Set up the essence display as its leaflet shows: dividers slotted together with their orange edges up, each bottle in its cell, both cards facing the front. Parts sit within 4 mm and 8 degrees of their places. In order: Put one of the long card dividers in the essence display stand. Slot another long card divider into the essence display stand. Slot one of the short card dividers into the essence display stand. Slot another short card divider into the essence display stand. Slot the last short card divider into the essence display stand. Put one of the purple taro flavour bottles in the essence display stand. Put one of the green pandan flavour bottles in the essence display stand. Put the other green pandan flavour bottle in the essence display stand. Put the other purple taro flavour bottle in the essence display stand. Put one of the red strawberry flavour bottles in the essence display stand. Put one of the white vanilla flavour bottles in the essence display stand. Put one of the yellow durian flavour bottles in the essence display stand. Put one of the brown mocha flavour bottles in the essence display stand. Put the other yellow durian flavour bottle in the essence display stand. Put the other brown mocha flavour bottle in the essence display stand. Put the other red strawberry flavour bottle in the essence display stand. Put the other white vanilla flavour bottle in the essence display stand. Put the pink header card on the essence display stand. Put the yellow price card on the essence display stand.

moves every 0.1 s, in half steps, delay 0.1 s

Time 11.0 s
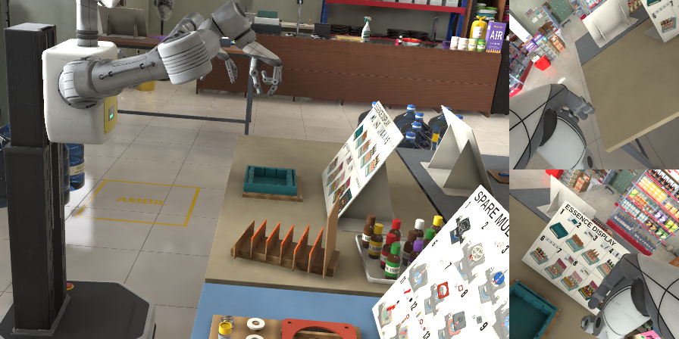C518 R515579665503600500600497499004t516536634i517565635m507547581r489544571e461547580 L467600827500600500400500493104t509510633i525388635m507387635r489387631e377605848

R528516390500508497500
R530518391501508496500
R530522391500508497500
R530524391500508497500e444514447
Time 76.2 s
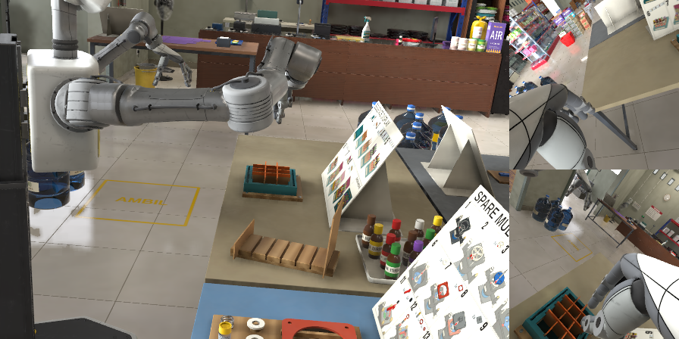C518 R524596664495599514471485595004t516536634i517565635m507547580r489543571e509564552 L424599779500600500408500460104t509510633i525388635m507387635r489387631e331605765

B492428546
B493432544
B493437541
B494442538
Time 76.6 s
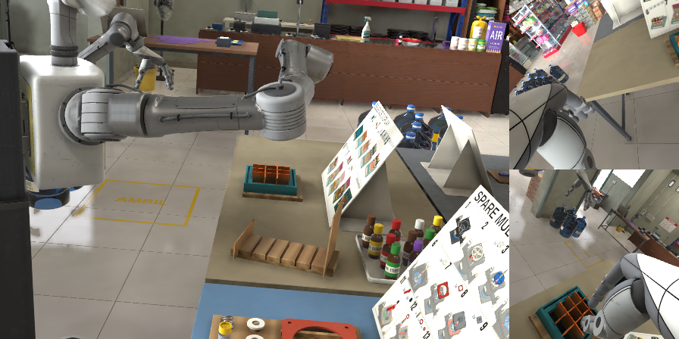C518 R527595656493599513459485590004t516536634i517565635m507547580r489543571e526564543 L412599757500600500414500448104t509510633i525388635m507387635r489387631e322605732

B494448534
B495453530
B495461525
B496469521
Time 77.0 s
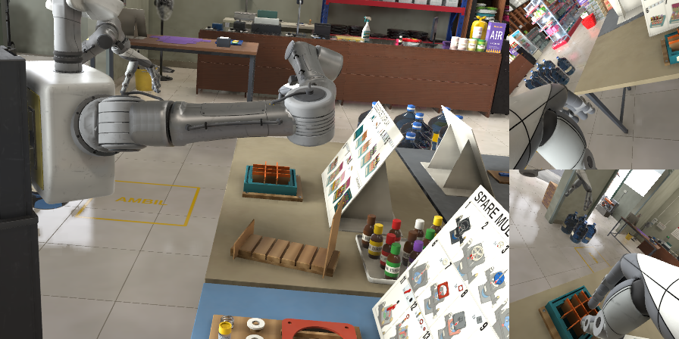C518 R529596650492599512451485586004t516536634i517565635m507547580r489543571e538564538 L406599741500600500419500441104t509510633i525388635m507387635r489387631e318605709

B497477515
B498485509
B499493504
hold
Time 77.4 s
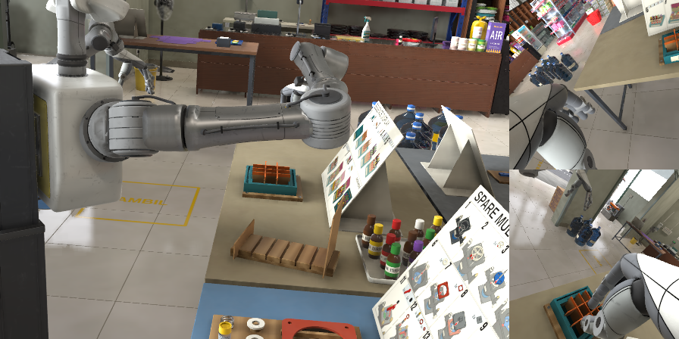C518 R531596648491599512448485584004t516536634i517565635m507547580r489543571e542564537 L403599734500600500422500438104t509510633i525388635m507387635r489387631e317605700

hold
hold
hold
hold
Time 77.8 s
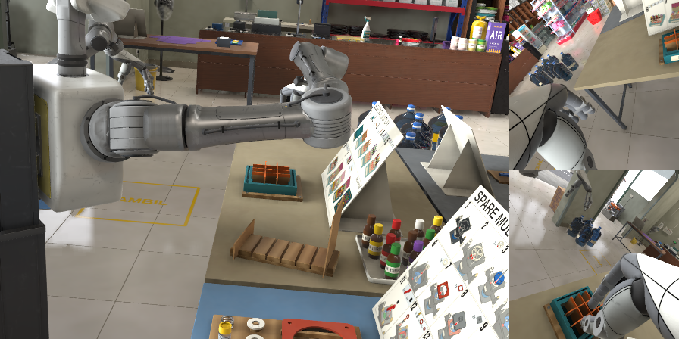C518 R530596649492599512448486584004t516536634i517565635m507547580r489543571e542564537 L403600734500600500422500438104t509510633i525388635m507387635r489387631e317605700

R511498485500504500500t499496500i499504500
R520500473500506500500t499493500i499508500
R535500456500510500500t499492500i499509500
R546500444497516500500
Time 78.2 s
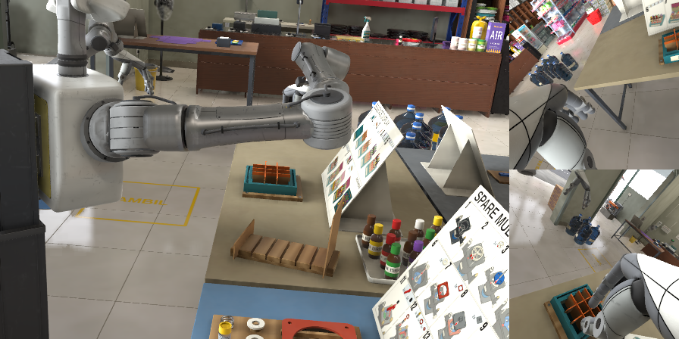C518 R533596645492599512450486585011t515531634i516570635m507547580r489543571e543564532 L403600734500600500422500438104t509510633i525388635m507387635r489387631e317605700

R557498432497522500500
R564500423497526500500e491488427
R570502417497530500500e488488422
R571502416497534500500e484486424
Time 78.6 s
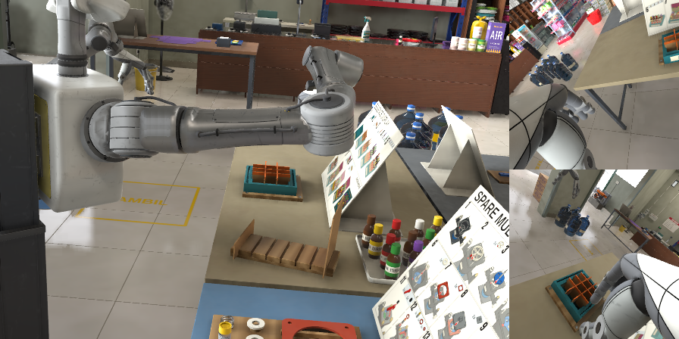C518 R545596631494599511465487593017t515527634i516574635m507547580r489543571e541562516 L403600734500600500422500438104t509510633i525388635m507387635r489387631e317605700

R571504416494536501500e482488430
R571506416494536501500e479488433
R569506419496536499500
R568508421496538499500
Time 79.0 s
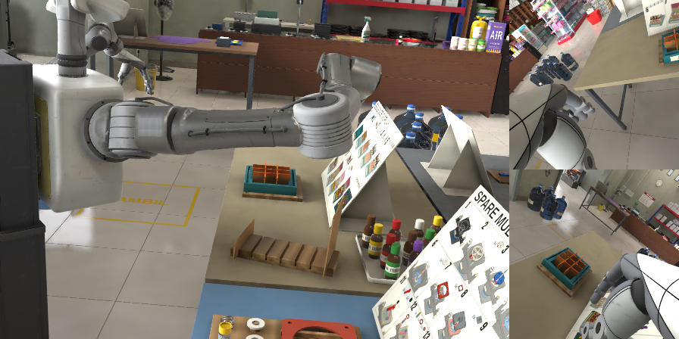C518 R560597614495599510490489599017t515527634i516574635m507547580r489543571e536559501 L403600734500600500422500438104t509510633i525388635m507387635r489387631e317605700

R567510422496538499500
R565510424496538499500
R564512425496536499500
R564514425496536499500
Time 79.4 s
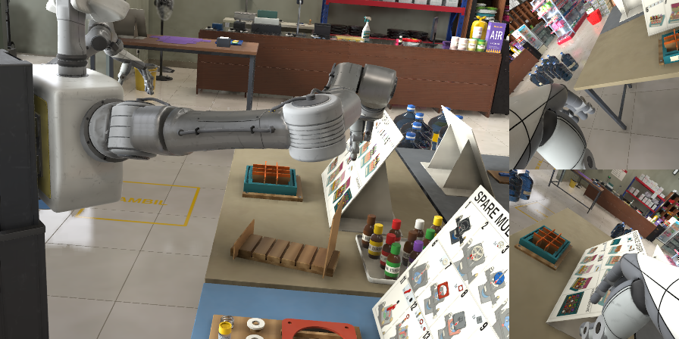C518 R574600598498600508516492598017t515527634i516574635m507547580r489543571e531558491 L403600734500600500422500438104t509510633i525388635m507387635r489387631e317605700

R564518423494538501500e481490469
R564522423494538501500
R565524424496538499500
R565534424496538499500
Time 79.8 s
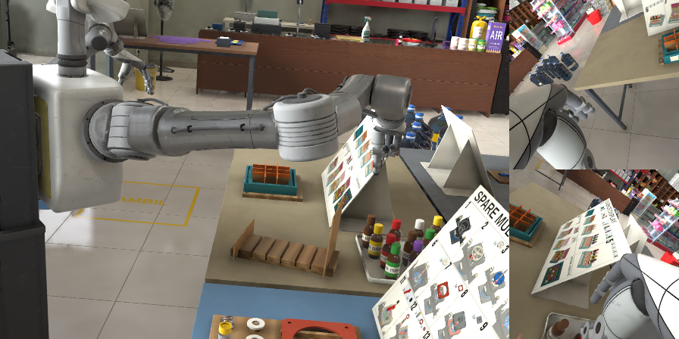C518 R587604583498600505542496591017t515527634i516574635m507547580r489543571e527557485 L403600734500600500422500438104t509510633i525388635m507387635r489387631e317605701

R564540425496536499500
R563548427494534498500
R558558434494532498500
R551570440497530498500
